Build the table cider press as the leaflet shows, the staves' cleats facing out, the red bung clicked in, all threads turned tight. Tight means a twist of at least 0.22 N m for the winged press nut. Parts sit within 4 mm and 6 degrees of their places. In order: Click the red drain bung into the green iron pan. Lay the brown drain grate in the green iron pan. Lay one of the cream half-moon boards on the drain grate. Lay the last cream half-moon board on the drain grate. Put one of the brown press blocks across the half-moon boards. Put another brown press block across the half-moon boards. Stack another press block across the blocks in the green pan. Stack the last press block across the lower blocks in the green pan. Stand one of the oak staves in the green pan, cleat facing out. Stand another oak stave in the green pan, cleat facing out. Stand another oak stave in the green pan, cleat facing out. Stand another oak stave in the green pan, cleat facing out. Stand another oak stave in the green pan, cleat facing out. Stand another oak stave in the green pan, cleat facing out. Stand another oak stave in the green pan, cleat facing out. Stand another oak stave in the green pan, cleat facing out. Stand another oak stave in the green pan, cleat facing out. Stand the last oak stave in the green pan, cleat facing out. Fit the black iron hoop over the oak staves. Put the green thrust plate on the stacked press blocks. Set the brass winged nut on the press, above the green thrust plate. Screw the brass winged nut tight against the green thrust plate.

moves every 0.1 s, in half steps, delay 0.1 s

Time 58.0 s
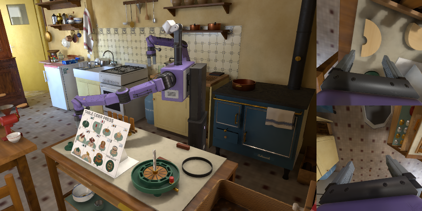C521 R481600765500600500460500408094e553565804 L355687621500600500584500446080e437620609

L501564498
L500566500
L500548500
hold
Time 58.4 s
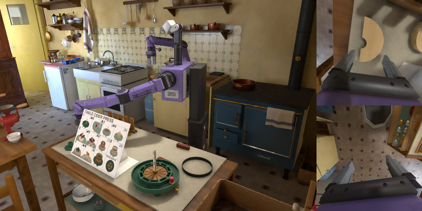C521 R481600765500600500460500408094e553565804 L355696621500600500584499446080e436623612

hold
L500502500
hold
L500500500500500500460
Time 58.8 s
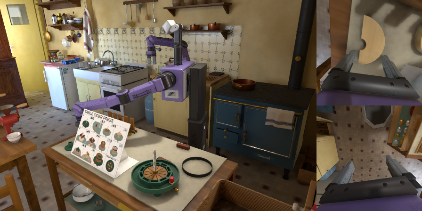C521 R481600765500600500460500408094e553565804 L355698621500600500584500446080e436624614

L500500500500500500460
L500498500500500500460
L500500500500500500490
L500498500500500500490
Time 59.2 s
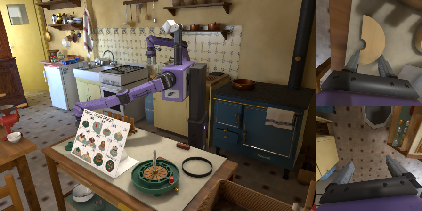C521 R481600765500600500460500408094e553565804 L355698621500600500584500446053e436624614

L500500500500500500490
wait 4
L500464500
L500430500
L499392502502500501490e508464448
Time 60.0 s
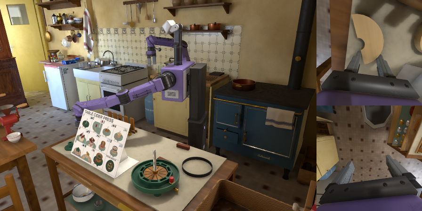C521 R481600765500600500460500408094e553565804 L354694621500600500584500446045e436622612

L502374501502500501490e506462454
L502364501500500500463
L500384500
L500426500
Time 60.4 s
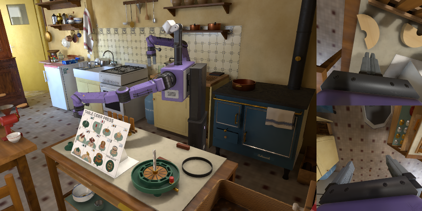C521 R481600765500600500460500408094e553565804 L355674621500600500584500446000e437616605

hold
hold
hold
hold
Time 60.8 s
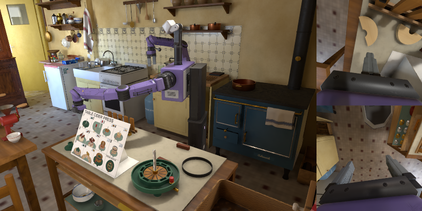C521 R481600765500600500460500408094e553565804 L355670621500600500584500446000e437614605

L512534510500472500540
L523566520502446501540
L533594529502426501540
L533596529502424501540
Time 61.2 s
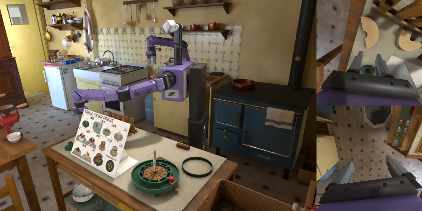C521 R481600765500600500460500408094e553565804 L357678623500600500594500465050e438616603

L525570520502444501530
L515540513
hold
L504504501500496500500
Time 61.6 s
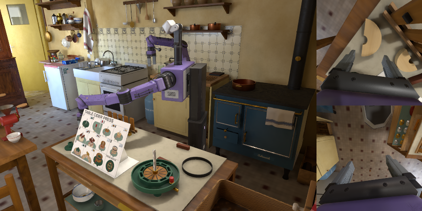C521 R481600765500600500460500408094e553565804 L360687626500600501599500489080e440619601

hold
L500500500
hold
hold
L500522500e500516506
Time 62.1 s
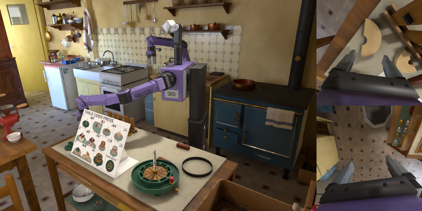C521 R481600765500600500460500408094e553565804 L360687626500600501599500489080e440619601

L500544500
L500564500
L500564500
L500546500
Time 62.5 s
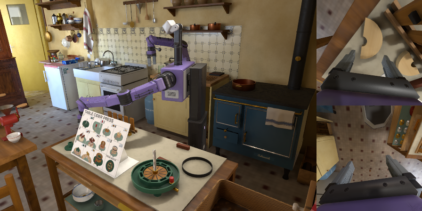C521 R481600765500600500460500408094e553565804 L360692626500600501599500489080e440622602

L503526499
hold
hold
L500500500
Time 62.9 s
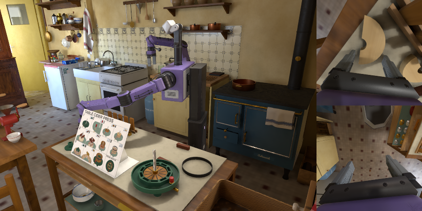C521 R481600765500600500460500408094e553565804 L360698626500600501599500489080e439624604

L500500500500502500460
L500500500500502500460
L500500500500500500460
L500500500500500500490
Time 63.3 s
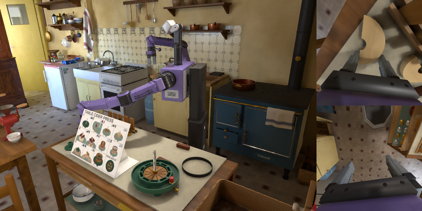C521 R481600765500600500460500408094e553565804 L360698626500600501599500488050e439624604

L499500502500500500490
L499500502500500500460
L500498500500500500467
hold
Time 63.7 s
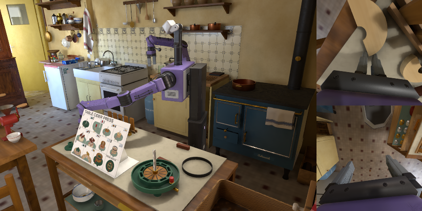C521 R481600765500600500460500408094e553565804 L360698626500600501599500489000e439624604

L500500500
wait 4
L500500500500500500540
L500500500500500500540
L500500500500500500540
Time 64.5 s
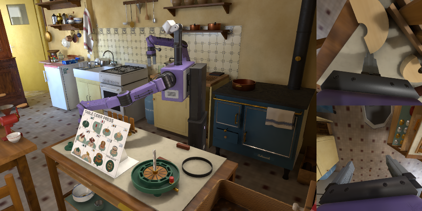C521 R481600765500600500460500408094e553565804 L360698626500600501599500489000e439624604

L500500500500500500540
L500498500500500500540
hold
hold
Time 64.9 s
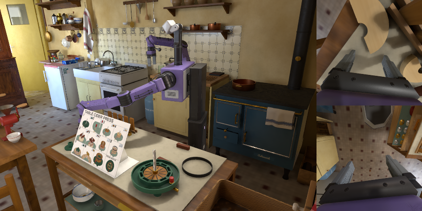C521 R481600765500600500460500408094e553565804 L360698626500600501599500489080e439624604

hold
L500488500
L500466500
L500446500
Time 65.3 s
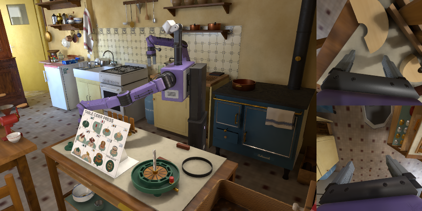C521 R481600765500600500460500408094e553565804 L360697626500600501599500489080e439623604

L500434500e503480482
L500442500
hold
L500484500
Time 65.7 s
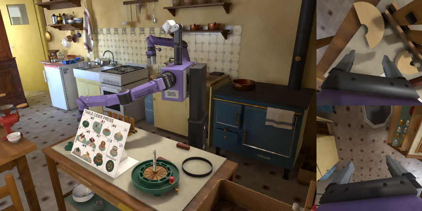C521 R481600765500600500460500408094e553565804 L360687626499600501599501489080e440620601

hold
hold
hold
L507484517500478500487
L513470533500458500500
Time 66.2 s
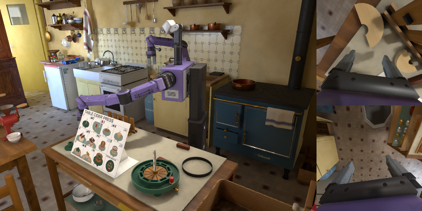C521 R481600765500600500460500408094e553565805 L360687626500600501599500489079e440620601

L515468540500450500500
L512476535500454500500
L512486529500462500500
L509490526500468500500
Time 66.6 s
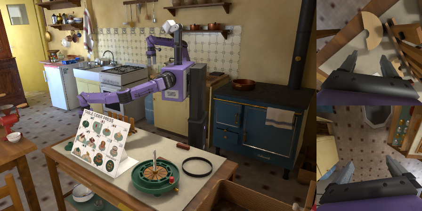C521 R481600765500600500460500408094e553565805 L362683631500600501599500511067e440618600

L509492526500470500500e497502503
L508492528500470500500e497490503
L510494528500470500500e492464504
L508512521500474500500e486456510
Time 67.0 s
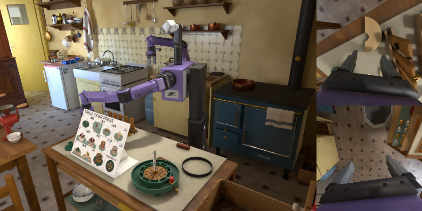C521 R481600765500600500460500408094e553565804 L364681636500600500595500530067e439616600

L507536513498480499500e490472513
L505542506
L502530501500494500500
hold
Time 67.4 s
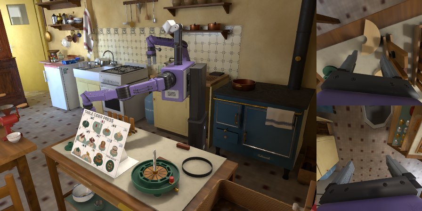C521 R481600765500600500460500408094e553565804 L365686638500600500592500540067e438612602

hold
hold
L500500500
L500510500
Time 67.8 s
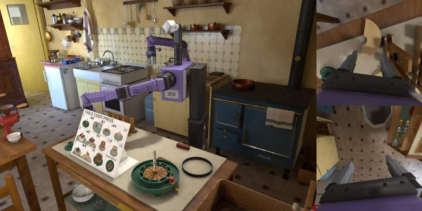C521 R481600765500600500460500408094e553565804 L365687638500600500591500541067e438612602

L500530500500502500500
L500550500
L500564500
L500560500
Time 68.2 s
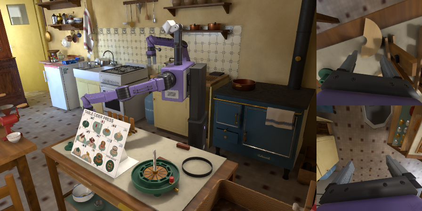C521 R481600765500600500460500408094e553565804 L365690638500600500592500540067e438614603

L501542498
hold
hold
hold
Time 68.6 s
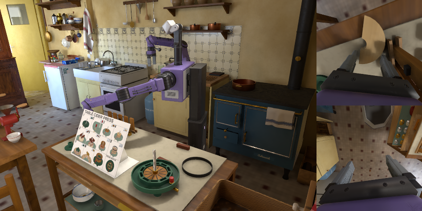C521 R481600765500600500460500408094e553565804 L364698638500600500592500540067e437616605

hold
L500500500500500500460
L500500500500500500460
L502500501500500500460
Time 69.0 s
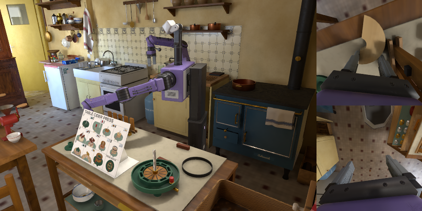C521 R481600765500600500460500408094e553565804 L365698638500600500592500540053e437616605

L502500501500500500490
L499500502500500500490
L500500500500500500482
hold
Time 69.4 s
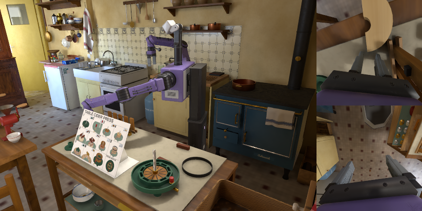C521 R481600765500600500460500408094e553565804 L365698638500600500592500540019e437616605

hold
hold
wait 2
L500466500
L500430500
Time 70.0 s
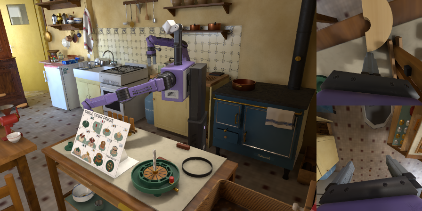C521 R481600765500600500460500408094e553565804 L365698638500600500592500540000e437616605

L500394500
L500376500500504500540e505434476
L505370497500518500540
L509376492500540500540
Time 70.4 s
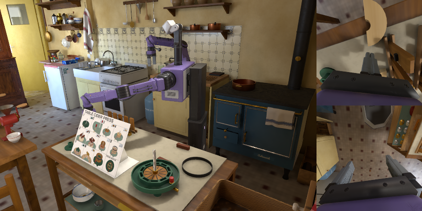C521 R481600765500600500460500408094e553565804 L365682638499600500592501539031e438607601

L517406486501576498538
L522440482503606499500
L527470479503628497500e522502463
L531488476503636497500e522510463
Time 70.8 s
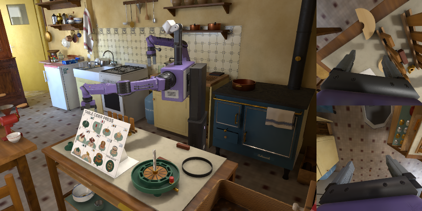C521 R481600765500600500460500408094e553565804 L367668636499600501600501499078e441603595

L532496477503640497500e521514465
L532498477503640497500e520512469
L532498477503640497500e520508471
L531498474503640497500e517510472
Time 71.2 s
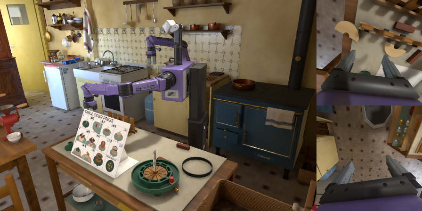C521 R481600765500600500460500408094e553565804 L372667633501600502578500438078e444604591

L531498476501640496500e517508474
L531498476501642496500e518508476
L531500474499640496500e518506476
L531498474499642496500e520506477
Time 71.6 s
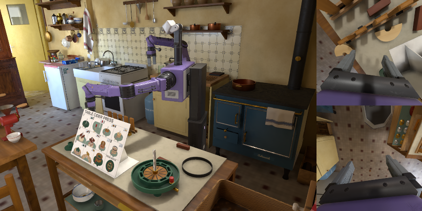C521 R481600765500600500460500408094e553565804 L376667629504600501514500401078e447606587

Re500502500 L531500474499640496500e520508475
L531500474499640496500
L529502473499640497500
L529504473497642497500
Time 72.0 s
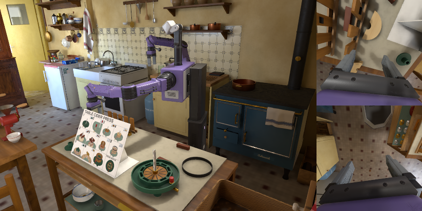C521 R481600765500600500460500408094e553565804 L382667624504600496434500425078e451607582

L529504475497642497500
L529506475497640497500
L527508475498640499500
L527510475498640499500
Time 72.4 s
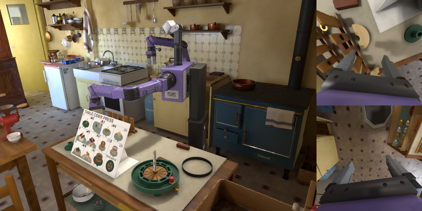C521 R481600765500600500460500408094e553565804 L386667621501600493401500483078e455607578

L527512475497642501500
L528512477497642501500
L528512477497642501500
L527512479497640501500
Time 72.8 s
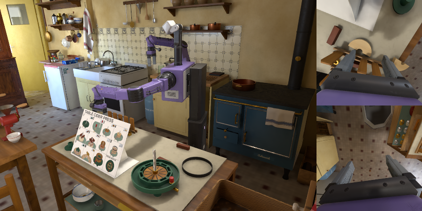C521 R481600765500600500460500408094e553565804 L390669617495600493417500556078e461607573

L527512479499640502500
L529512480499640502500
L529512480501642503500e550494474
L531516480501642503500e548492475
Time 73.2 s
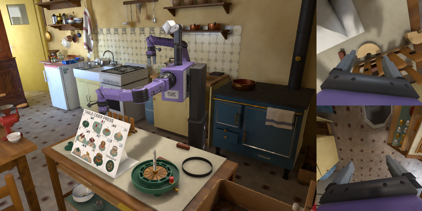C521 R481600765500600500460500408094e553565804 L395671613489599499488500599078e471607567

Re500496500 L531530480501640503500e541490481
L529548480501632503500
L521570486501600503500
L513580492501562503500
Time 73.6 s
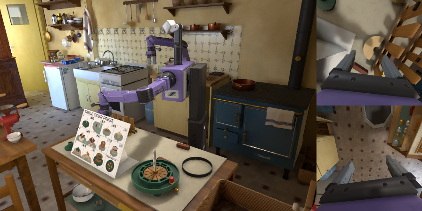C521 R481600765500600500460500408094e553565805 L399675611490599506552500585078e476606564

L508566496
L503538497500512500500
hold
hold
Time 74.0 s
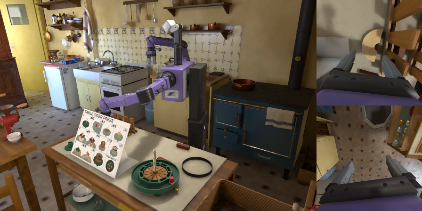C521 R481600765500600500460500408094e553565804 L401686609491599509573500568078e475606565

hold
hold
L499524502
L499544502
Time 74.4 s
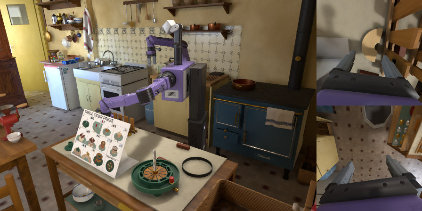C521 R481600765500600500460500408094e553565804 L401686609491599509574500568078e475606565

L502550501
Re498500499 L501542498e495518503
L501532498e501522503
Re500504500 L499526497e504532499
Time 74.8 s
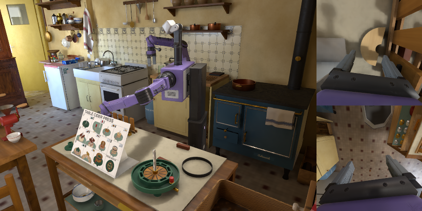C521 R481600765500600500460500408094e553565804 L401694609491599509573500568078e474608565

L500526500e506534502
L501522503e506530502
hold
L501506504
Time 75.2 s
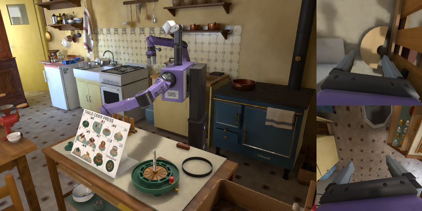C521 R481600765500600500460500408094e553565804 L401697609491599509573500568078e474612565

hold
hold
L500500500500500500460
L500500500500500500460
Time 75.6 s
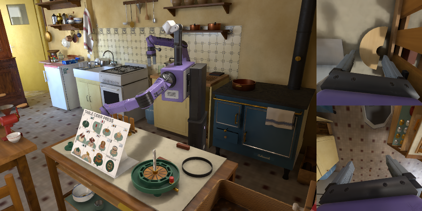C521 R481600765500600500460500408094e553565804 L401697610491599509574500568057e474613566

L500500500500500500490
L500500500500500500490
L500500500500500500490
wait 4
L500466500
L503430499500496500500
L508390488502484501500
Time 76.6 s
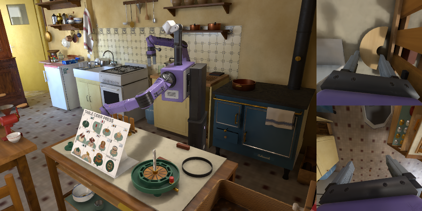C521 R481600765500600500460500408094e553565804 L401695610491599509574500568057e476615565

L517368474500470500500
L524354455500452500500
L532350443498438499500
L537348436498428499500
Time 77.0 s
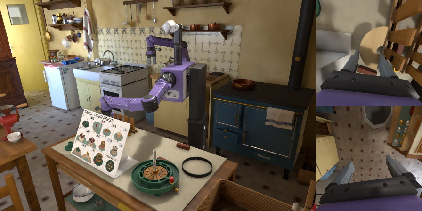C521 R481600765500600500460500408094e553565804 L403678607490599509564500576057e483620563

L538348432498424499500
L540348431498424499500
L540348431498422499500
L541350429500420500500
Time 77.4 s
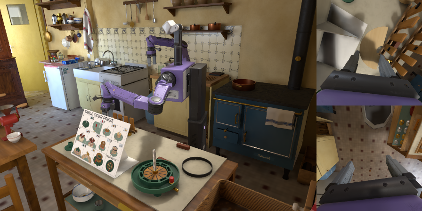C521 R481600765500600500460500408094e553565804 L409655596487599504530500595057e490621561

L544356426501414498500
L552374414501400498500
L563400398499384497500
L571436386498370499500e575434488
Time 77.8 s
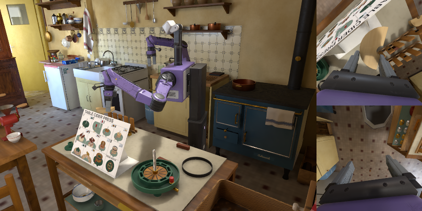C521 R481600765500600500460500408094e553565804 L417630583487599498477499597057e495613559

Re499500502 L575464379498362499500e592430493
L578482378498360499500e599428499
L580488378498360499500e591438505
L579492380498360499500
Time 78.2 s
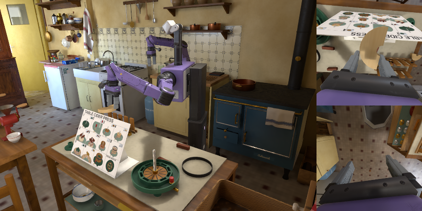C521 R481600765500600500460500408094e552565805 L428624564493599490418500557057e510603559

L579494382498360499500
L579498382498358499500
L581496381498360499500
L581496383498360499500e536442520
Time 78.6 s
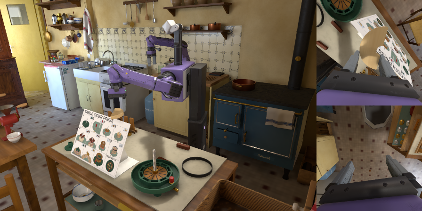C521 R481600765500600500460500408094e552565805 L441624545503599488401501483057e520593561

L581496383498360499500e522454515
L578496384496360499500
L577498386496360499500
L577498386498360499500
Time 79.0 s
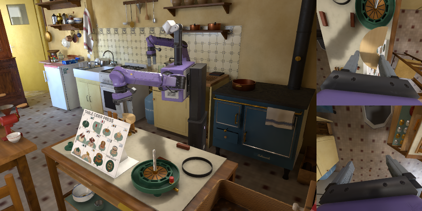C521 R481600765500600500460500408094e552565805 L452623529510599492433501425057e522588563

L577498388498360499500e476456509
L575496387498360499500e459466504
L573498387498360499500
L571508386498362499500
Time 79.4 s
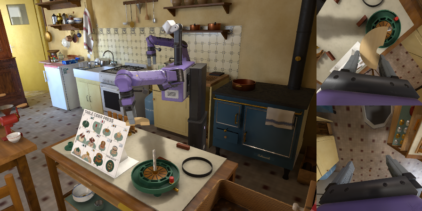C521 R481600765500600500460500408094e552565805 L465623509513599503514501401057e517579565

L567526393496370499500
L550560419496402499500
L533594449496438499500
L516620476498470499500
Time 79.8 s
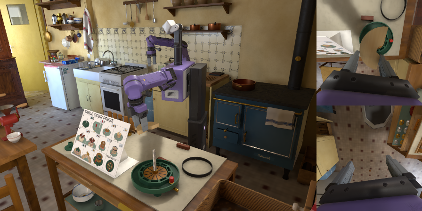C521 R481600765500600500460500408094e552565805 L475628493509599510572501430057e507582562

L505634491
L501638498
L497638501e510554488
L497638501e504558489
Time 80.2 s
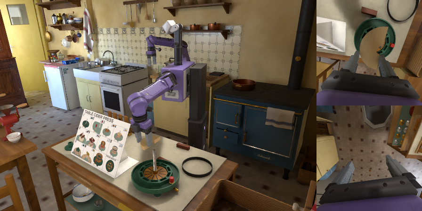C521 R481600765500600500460500408094e552565805 L476649491508599510578500437057e509590560

L499634502e497558489
L499624502e492556491
L499606502
L499572502
